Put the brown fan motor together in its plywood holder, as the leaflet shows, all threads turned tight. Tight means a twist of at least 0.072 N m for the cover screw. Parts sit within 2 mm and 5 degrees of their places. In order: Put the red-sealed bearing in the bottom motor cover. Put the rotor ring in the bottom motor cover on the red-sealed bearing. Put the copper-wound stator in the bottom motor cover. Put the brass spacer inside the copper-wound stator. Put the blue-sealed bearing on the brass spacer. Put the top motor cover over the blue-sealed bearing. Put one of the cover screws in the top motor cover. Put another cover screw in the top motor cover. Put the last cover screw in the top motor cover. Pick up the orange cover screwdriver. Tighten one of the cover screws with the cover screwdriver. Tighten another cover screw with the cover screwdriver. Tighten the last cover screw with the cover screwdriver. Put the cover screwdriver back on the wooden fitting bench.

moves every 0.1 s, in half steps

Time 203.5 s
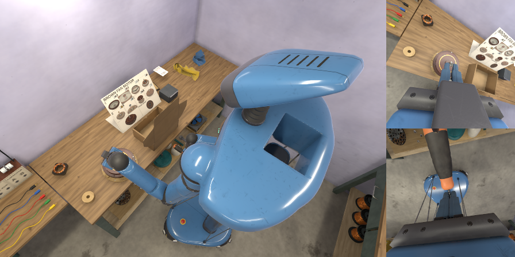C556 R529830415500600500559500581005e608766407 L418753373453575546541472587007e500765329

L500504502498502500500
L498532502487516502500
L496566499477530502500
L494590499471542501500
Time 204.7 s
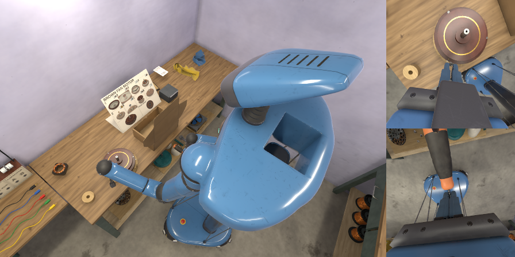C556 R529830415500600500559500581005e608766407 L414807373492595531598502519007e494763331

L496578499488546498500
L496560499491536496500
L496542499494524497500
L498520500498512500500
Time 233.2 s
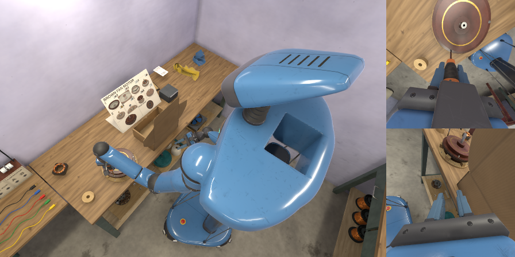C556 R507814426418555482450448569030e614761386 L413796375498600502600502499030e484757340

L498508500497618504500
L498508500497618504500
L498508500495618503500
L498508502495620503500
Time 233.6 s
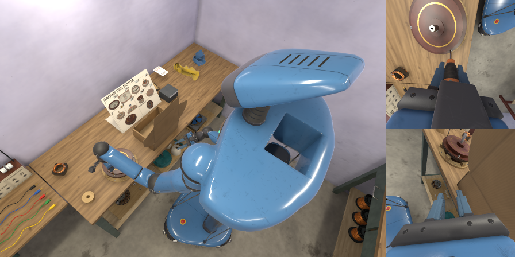C556 R507814425418555482450448569030e614761386 L413796375498600502562503422030e484757340

L500508500497618504500
L500508500497618504500
L500508500498610502500
L498508500498570502500
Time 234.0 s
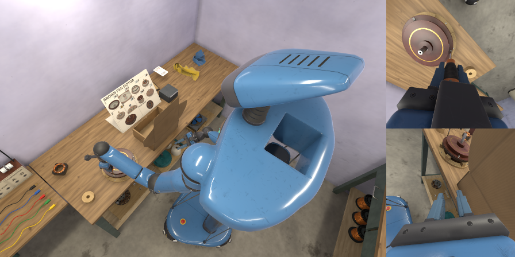C556 R507814425418555482450448569030e614761386 L413796375497600502486501401030e484758340

L500508500500526500500
L500508500500506500500
hold
L500506500500500500500
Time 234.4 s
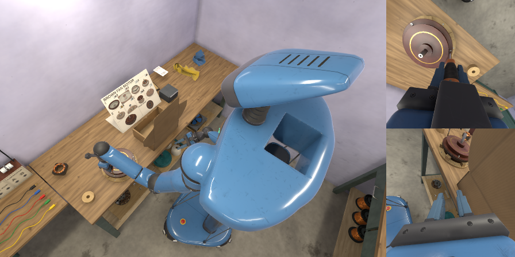C556 R507814426418555482450448569030e614761386 L413796375497600502481501402030e484758340

L498498500500492500500
L498490500500478500500
L498488500502440498500
L500492500502404498500
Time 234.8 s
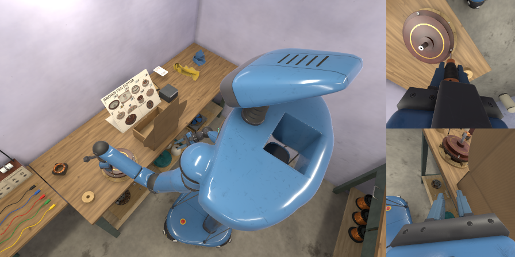C556 R507814426418555482450448569030e614761386 L413795375497600502515502401030e484757341

L500496500502390498500
L500498500502386498500
L500500500504386499500
L500500498504386499500
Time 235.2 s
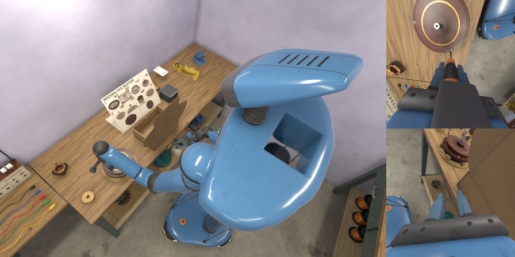C556 R507814426418555482450448569030e614761386 L413795375497600502585503447030e484757341

L500500498502386498500
L500498498503386496500
L500498500503386496500
L500498500502386498500
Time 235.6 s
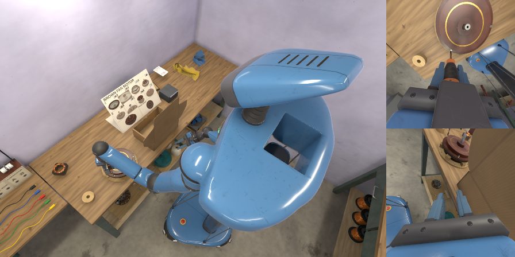C556 R507814426418555482450448569030e614761386 L413795374498600501595502530030e484757341

L502500500502384498500
L502500498504384499500
L502498498504386499500
L502498500502386498500
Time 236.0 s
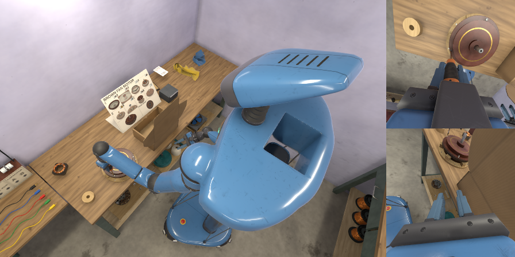C556 R507814426418555482450448569030e614761386 L413795374497600502538499593030e484758340

L502500500502386498500
L500500500504386499500
L500498500504386499500
L502498500503384496500
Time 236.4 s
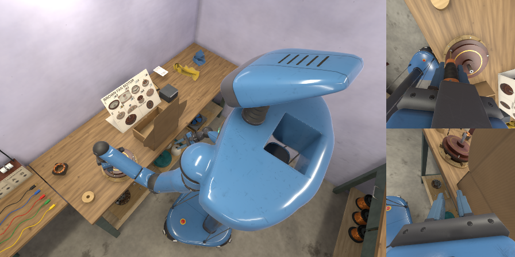C556 R507814426418555482450448569030e614761386 L413795374497600502453497588030e484758340

L502500500502384498500
L500500500504386499500
L500498500504386499500
L500500500502394498500
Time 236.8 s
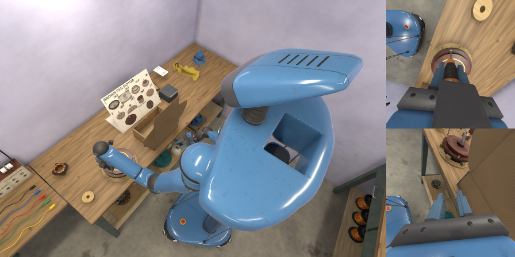C556 R507814426418555482450448569030e614761386 L413795374497600502402497522030e484758340

L502508502502434498500
L502516500500484500500
L500514498498546502500
L500510498498594502500
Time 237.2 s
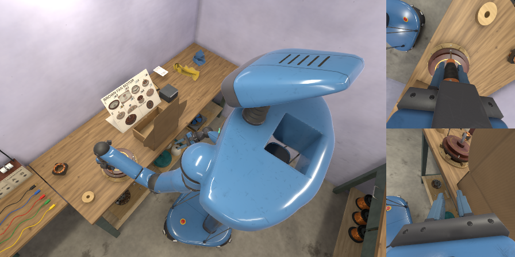C556 R507814426418555482450448569030e614761386 L413796375497600502404496528030e485758340

L500508498496614501500
L500508498496618501500
L498508498496618501500
L498508498496618501500
